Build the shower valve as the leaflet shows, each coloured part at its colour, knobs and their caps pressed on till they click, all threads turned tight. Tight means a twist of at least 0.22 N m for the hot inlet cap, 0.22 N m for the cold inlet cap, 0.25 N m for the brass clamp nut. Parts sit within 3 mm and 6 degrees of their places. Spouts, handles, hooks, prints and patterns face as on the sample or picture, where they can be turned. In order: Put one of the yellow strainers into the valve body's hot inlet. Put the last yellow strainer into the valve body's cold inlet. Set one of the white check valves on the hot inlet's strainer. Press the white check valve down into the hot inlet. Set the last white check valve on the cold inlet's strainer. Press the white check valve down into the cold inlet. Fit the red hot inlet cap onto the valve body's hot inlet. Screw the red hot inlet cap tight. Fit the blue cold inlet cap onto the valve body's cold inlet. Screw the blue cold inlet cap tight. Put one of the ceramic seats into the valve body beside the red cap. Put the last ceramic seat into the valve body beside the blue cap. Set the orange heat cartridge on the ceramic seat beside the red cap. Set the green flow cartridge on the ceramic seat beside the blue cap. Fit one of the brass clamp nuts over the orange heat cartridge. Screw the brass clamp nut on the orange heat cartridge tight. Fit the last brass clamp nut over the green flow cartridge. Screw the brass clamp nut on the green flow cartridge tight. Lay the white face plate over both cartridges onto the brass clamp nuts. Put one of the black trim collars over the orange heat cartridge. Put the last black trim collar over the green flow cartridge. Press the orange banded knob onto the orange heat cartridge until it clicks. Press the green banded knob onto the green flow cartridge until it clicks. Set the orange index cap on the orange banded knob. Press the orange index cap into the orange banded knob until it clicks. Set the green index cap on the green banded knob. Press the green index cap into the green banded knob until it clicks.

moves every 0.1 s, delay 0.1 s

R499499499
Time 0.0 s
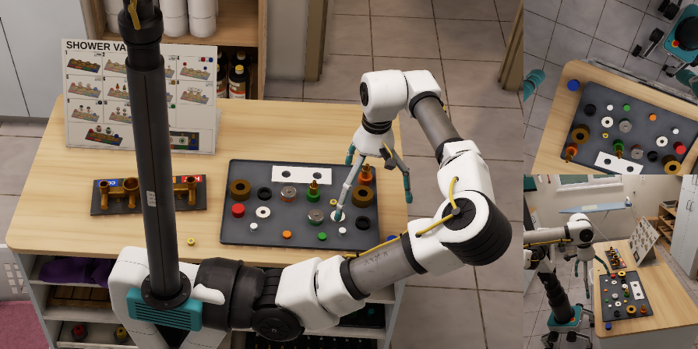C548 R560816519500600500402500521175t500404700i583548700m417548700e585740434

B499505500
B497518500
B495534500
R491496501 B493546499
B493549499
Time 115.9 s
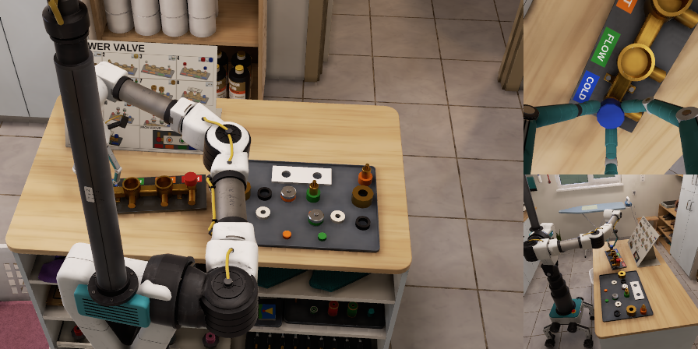C548 R401863568500600500491500400027t500480698i517510699m483511699e483799533

R499499500500579500500
R500499500500579500500
R500499500500578500500e497504501
R500499500500578500500
R500499500500578500500
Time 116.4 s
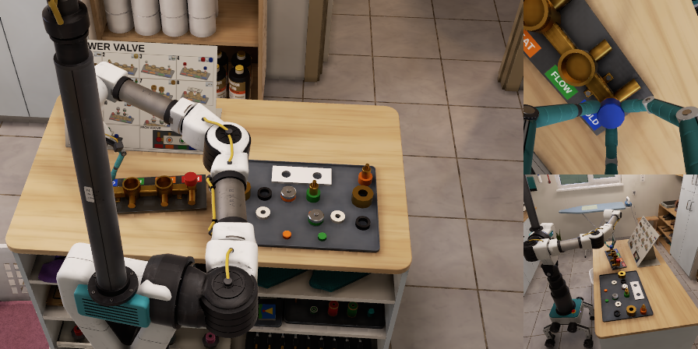C548 R401863568500600500407500465027t500480698i517510699m483511699e483799533

R500499499500565500500t500509498i484493495m515489495
R500498499500542500500t500511497i482492494m516488494
Rt500512497i480491493m517488493
hold
Rm518488493
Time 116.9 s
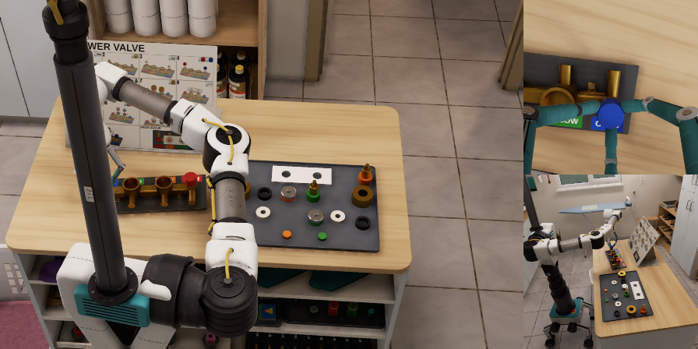C548 R401863568500600500406500533027t500479698i517510699m483510699e483800533

hold
Rt500509497i485493495m513491495
Rt500503499i495498498m505497498
Rt500499500i501500500m499500500
Rt500499500i501501500m499501500
R499499499t500498500i501501500m498501500
Rt500498500i501501500m498501500
Rt500497500i502501500m498501500
Rt500499500i502501500m498501500
Rt500498501i503501500m497501500
Rm497501500
R500499499500496500500t500498501
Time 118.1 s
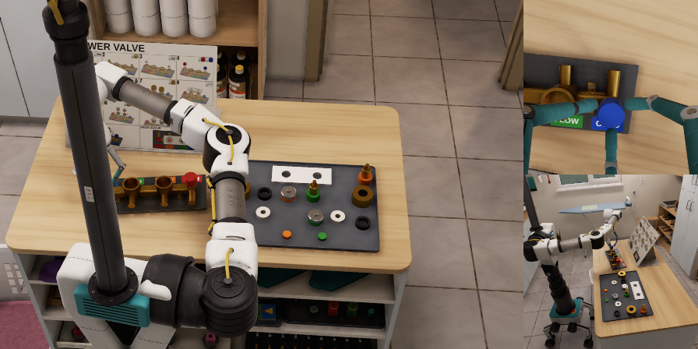C548 R401863569500600500406500533039t500474699i523513699m478513699e483800533

R500499499500475500500
R500499499500451500500
R499499499500432500500
R499499499500425499500
R499499500500423499500
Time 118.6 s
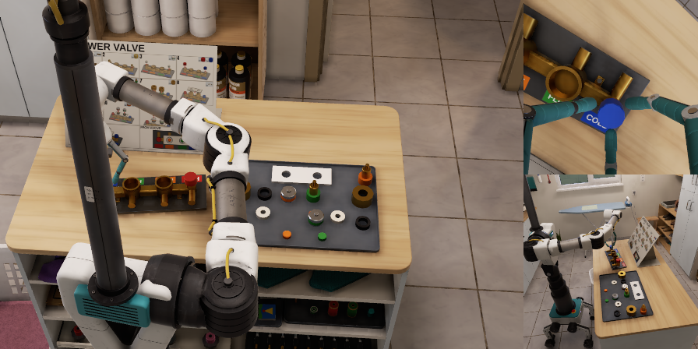C548 R401863568499600500402499480041t500473700i523514699m477514699e483800533

R499499499500422500500
R499499499500422500500
R499499499500422500500
R499499499501422500500
R499499499500422500500
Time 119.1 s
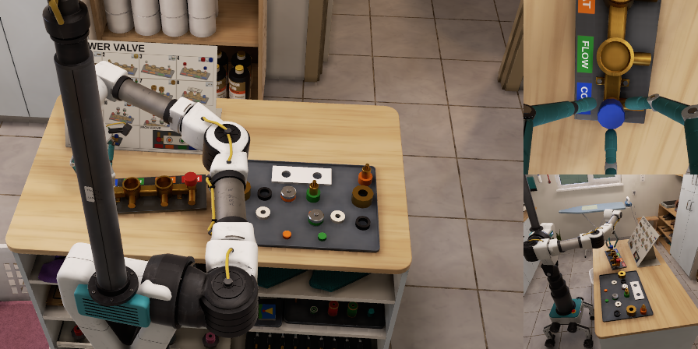C548 R401863569500600500474500403041t500473700i523514699m477514699e482799533

R499499499500422500500
R500499499500422500500
R499500499500422500500
R500500499500422500500
R500499499500422500500
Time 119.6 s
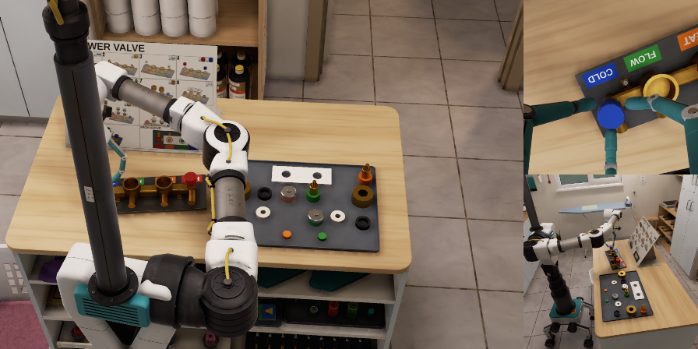C548 R401863568500600500575500434041t500473700i523514699m477514699e483798533

R499499499500422500500
R499499499500422500500
R499499499500422500500
R499499499500422500500
R500499499500422500500
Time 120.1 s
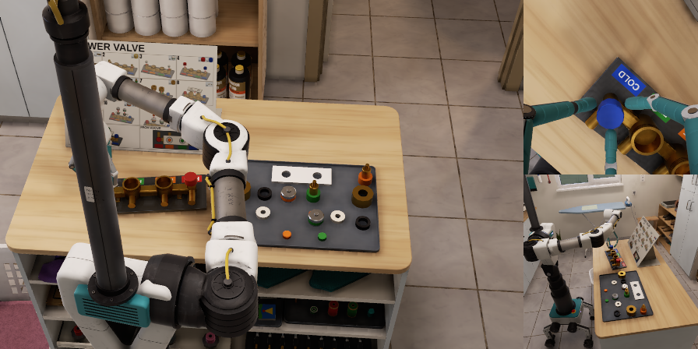C548 R401863569500600500592500538041t500473700i523514699m477514699e482797533

R500499499500422500500
R500499499500422500500
R499499499500422500500
R499499499500422500500
R499499499500422500500
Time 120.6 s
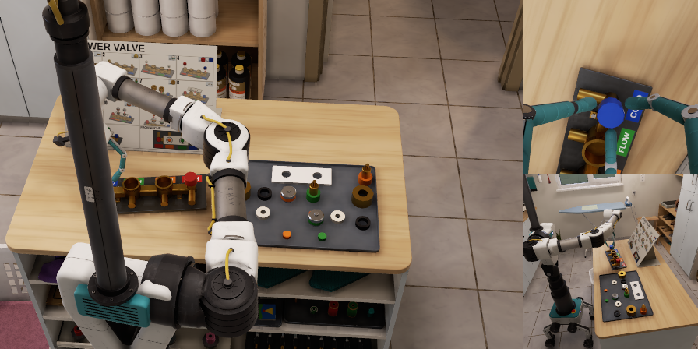C548 R401863568500600500506500600041t500473700i523514699m477514699e483797533

R499499499500426500500
R499499500500446500500
hold
hold
hold
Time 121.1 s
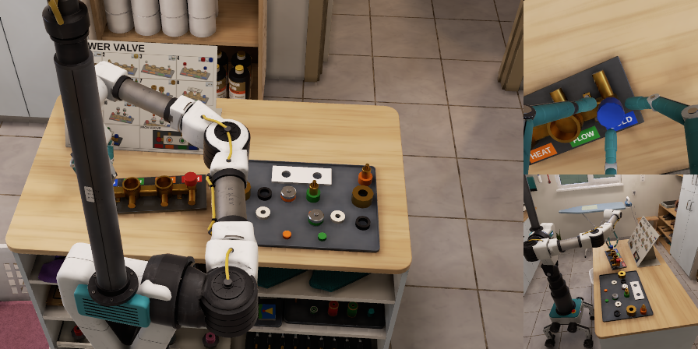C548 R401863569500600500433500574041t500473700i523514699m477514699e483797533

hold
R499499499500500500500
hold
Rt500505500i496498500m504498500
hold
Rt500505500i496498500m504497500
Rt500501500i496498500m504497500
Ri496498500
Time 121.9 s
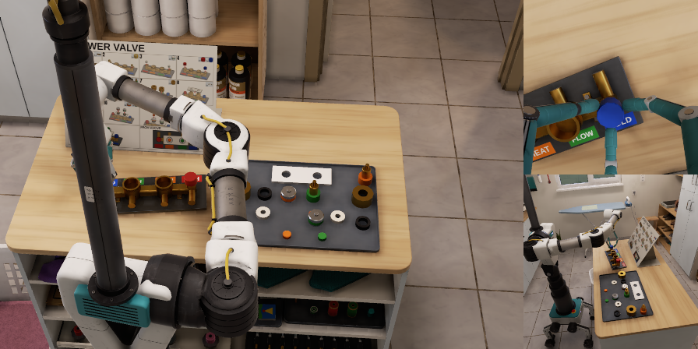C548 R401863569500600500432500574033t500477700i520512699m480512699e483797533

Ri500499500m504498500
Rt500506498i495497498m504498498
Rt500512497i488493496m511494496
Rt500512496i486492495m513493495
hold
R499499499500513500500t500511497e499505500
R499499499500537500500
R499499498500559500500m512492496
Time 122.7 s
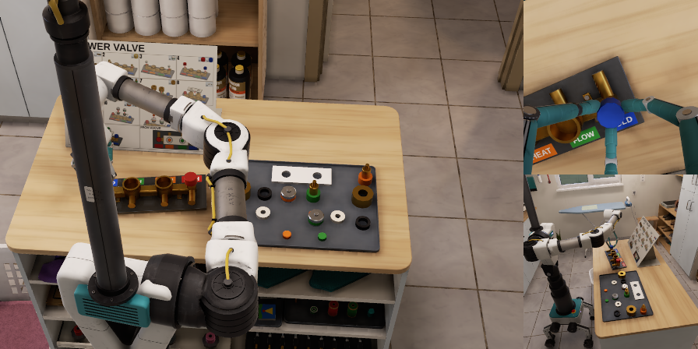C548 R401863569500600500437500578028t500479699i518510699m483510699e483797533

R499499498500572500500
R499499499500577500500
R499499499500578500500
R499499499500578500500
R499499499500578500500
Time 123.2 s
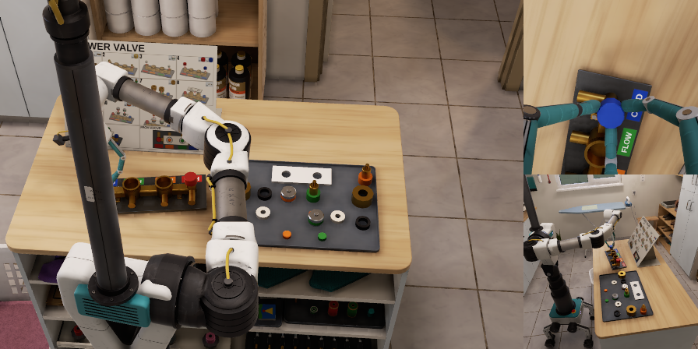C548 R401863568500600500533500594028t500479699i518510699m483510699e483798533

R499499499500578500500
R499499500500578500500
R499499500500578500500
R499499500500579500500
R499499500500579500500t500512497i485492495m514490495
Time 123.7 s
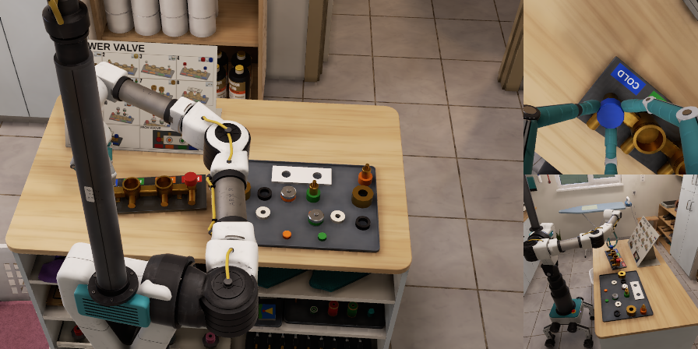C548 R401864568500600500599500512028t500479699i518511699m483510699e483798533

R499499500500579500500t500513496i483490494m516489494e499505500
R499499500500578500500t500515496i481489493m518488493
R499499499500578500500t500514496m519488493
R499499499500578500500
R500499499500578500500t500511496i485490494m516490494
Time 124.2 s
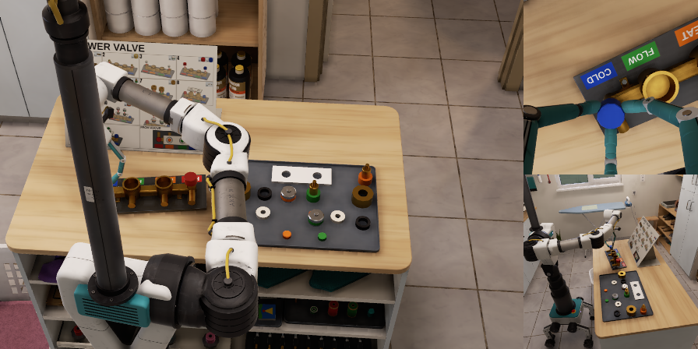C548 R401864568500600500554500416027t500480699i517511699m483510699e483799533

R500499500500578500500t500509498i487492496m513492496
R500499500500578500500
R500499500500578499500
R499499499500578499500t500510497i486491495m514491495
R499499499500578500500t500512496i484490494m516489494
